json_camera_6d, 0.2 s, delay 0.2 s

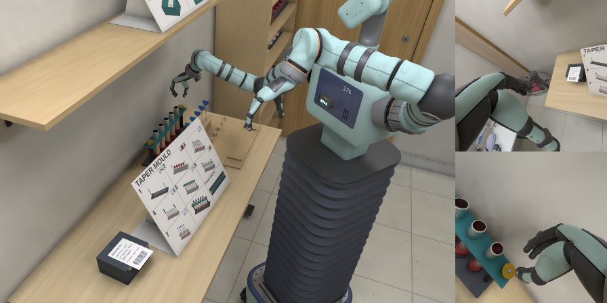R -213 -255 1747, -5 79 61, -98 -14 11, 24, tips 13 21 104, 20 58 105, 5 57 105. L 92 -78 952, -4 79 61, 86 -28 43, 81, tips 13 10 103, 18 -89 104, 3 -90 105. Base. Camera 1067, 5 -79 -61
{"right": {"position": [-0.213, -0.255, 1.747], "rotation": [-0.175, 0.594, -0.785, -0.983, -0.142, 0.112], "gripper": 0.024, "thumb": [0.013, 0.021, 0.104], "index": [0.020, 0.058, 0.105], "middle": [0.005, 0.057, 0.105]}, "left": {"position": [0.092, -0.078, 0.952], "rotation": [-0.511, -0.542, 0.667, 0.859, -0.283, 0.427], "gripper": 0.081, "thumb": [0.013, 0.010, 0.103], "index": [0.018, -0.089, 0.104], "middle": [0.003, -0.090, 0.105]}, "base": [0.000, 0.000, 0.000]}

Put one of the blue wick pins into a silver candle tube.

{"right": {"position": [-0.204, -0.283, 1.695], "rotation": [0.113, 0.609, -0.785, -0.993, 0.040, -0.112], "gripper": 0.016, "thumb": [0.012, 0.021, 0.105], "index": [0.020, 0.058, 0.105], "middle": [0.005, 0.057, 0.105]}, "left": {"position": [0.092, -0.078, 0.952], "rotation": [-0.511, -0.543, 0.667, 0.859, -0.282, 0.428], "gripper": 0.081, "thumb": [0.013, 0.010, 0.103], "index": [0.018, -0.089, 0.104], "middle": [0.003, -0.090, 0.105]}, "base": [0.000, 0.000, 0.000]}
